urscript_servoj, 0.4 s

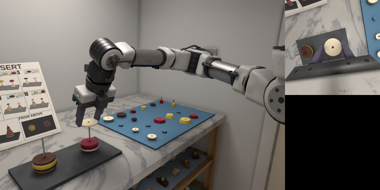R joints 25 96 -82 115 -107 93 86, 707 243 119, 43 3 -90, 5 -100 0, 53. Torso joints 622. Base. Camera 174 530 352, 70 -67 -25, -69 -72 2
servoj([0.4407, 1.6763, -1.4307, 2.0054, -1.8661, 1.6226, 1.4953])
rq_move(131)
set_torso([0.622])
set_base([0.000, 0.000, 0.0000])

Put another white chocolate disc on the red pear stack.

servoj([0.4438, 1.6172, -1.5284, 2.0265, -1.9611, 1.5675, 1.5286])
rq_move(136)
